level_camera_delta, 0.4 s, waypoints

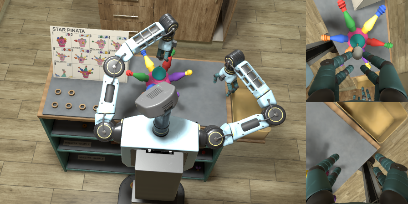R 419 1484 1018, -1 100 0, 59 1 -81, 80, tips 19 -48 131, 19 49 131, -19 49 131, -19 -48 131. L 113 1371 1111, -1 100 -1, 37 1 93, 20, tips 19 19 131, 19 -17 131, -19 -16 131, -19 16 131. Base. Camera 2566, 3 85 52, 100 -4 0

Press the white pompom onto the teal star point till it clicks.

R499500500500500500499t500500500i500500500m500500500r500500500 L501510502500500500497t500498499i500501500m500501500r500500500 B500500500
